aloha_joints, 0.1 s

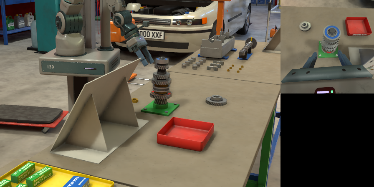R joints -45 20 18 136 -4 -11 -15, 264 426 1006, 18 56 -81, 98 -20 8, 70. Torso joints 591. Base. Camera 2010 658 1420, -94 -14 -30, -15 99 1
[-0.788, 0.350, 0.316, 2.372, -0.077, -0.184, -0.268, 0.64, 0.591, 0.000, 0.000, 0.000]

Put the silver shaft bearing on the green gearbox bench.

[-0.841, 0.311, 0.275, 2.382, 0.032, -0.243, -0.224, 0.64, 0.591, 0.000, 0.000, 0.000]
